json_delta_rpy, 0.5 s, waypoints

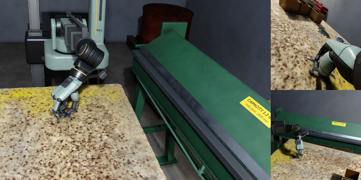R 758 -75 926, 10 -3 -99, 46 -89 7, 0, tips 17 35 106, 19 55 108, 6 45 62, -10 43 56. Camera 1639 -140 1544, -82 29 -49, 27 96 10

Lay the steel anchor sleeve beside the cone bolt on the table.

{"arm": {"position": {"x": -4.6, "y": -8.6, "z": -25.0}, "rotation": {"roll": -0.4, "pitch": 0.0, "yaw": -8.4}, "thumb": {"thumb_x": 0.4, "thumb_y": 4.6, "thumb_z": -2.0}, "index": {"index_x": 0.7, "index_y": -4.9, "index_z": -2.6}, "middle": {"middle_x": 0.0, "middle_y": -0.2, "middle_z": 0.4}, "ring": {"ring_x": 0.0, "ring_y": 0.1, "ring_z": 0.0}}}
